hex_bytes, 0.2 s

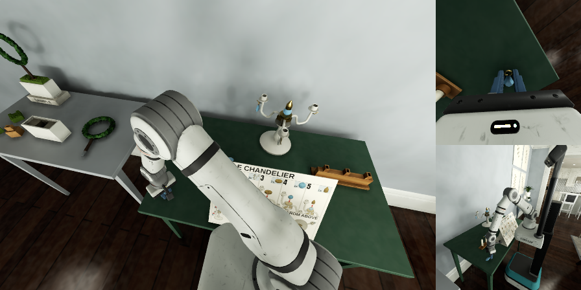R -230 778 332, -1 100 1, -73 0 -69, 20. Base. Head 13 52. Camera 1570, 0 78 62, 100 0 0

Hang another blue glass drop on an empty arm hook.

7FD7F76A97FF7FF80ED47800800800800800
